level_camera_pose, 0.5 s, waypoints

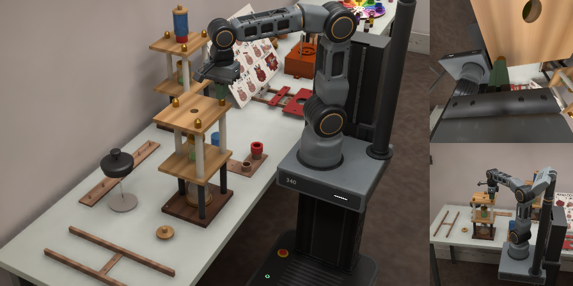R 0 784 1394, -2 100 -1, -87 -1 49, 0. Base. Camera 2006, -1 57 82, 100 3 0
R500696599498600499413499549000 B500500500

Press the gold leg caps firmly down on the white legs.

R500693599500600500413500548000
